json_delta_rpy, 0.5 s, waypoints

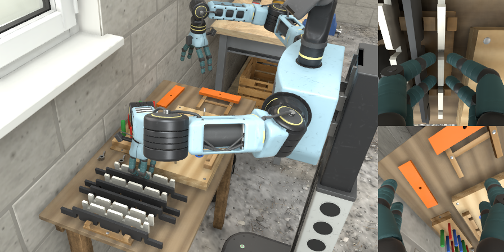R 483 -342 140, 0 0 -100, -87 50 0, 112, tips 19 -66 131, 19 66 131, -19 66 131, -19 -66 131. L 454 190 13, 1 0 -100, 0 -100 0, 13, tips 19 15 131, 19 -14 131, -19 -14 131, -19 15 131. Base. Camera 38 969 836, 27 -76 -59, -93 -36 4

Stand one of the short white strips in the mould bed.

{"right": {"position": {"x": 0.2, "y": 0.4, "z": 0.1}, "thumb": {"thumb_x": 0.0, "thumb_y": 0.1, "thumb_z": 0.0}, "index": {"index_x": 0.0, "index_y": -0.1, "index_z": 0.0}, "middle": {"middle_x": 0.0, "middle_y": -0.1, "middle_z": 0.0}, "ring": {"ring_x": 0.0, "ring_y": 0.1, "ring_z": 0.0}}, "left": {"position": {"x": 0.1, "y": 0.1, "z": 0.1}, "grip": 0.04, "thumb": {"thumb_x": 0.0, "thumb_y": -3.1, "thumb_z": 0.2}, "index": {"index_x": 0.0, "index_y": 1.8, "index_z": 0.2}, "middle": {"middle_x": 0.0, "middle_y": 2.0, "middle_z": 0.1}, "ring": {"ring_x": 0.0, "ring_y": -6.2, "ring_z": 0.0}}}
